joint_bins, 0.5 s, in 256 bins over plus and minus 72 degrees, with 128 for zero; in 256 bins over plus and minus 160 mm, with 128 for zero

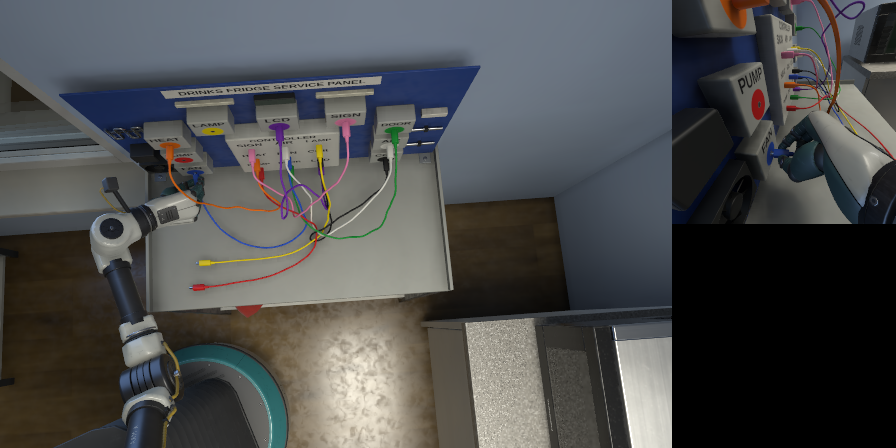R joints 25 1 61 -62 -78 138, 555 -395 91, 56 -42 -71, -45 -88 16, 0, tips 9 40 122, 16 60 126, 7 45 63, -10 43 56, -22 42 51. Torso joints 440. Base. Camera 142 -557 1270, 16 -7 -98, -41 -91 0

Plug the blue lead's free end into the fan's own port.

122 130 137 132 133 120 0 127 111 139 124 145 140 128 128 128 128 128 128 128 128 128 128 128 128 128
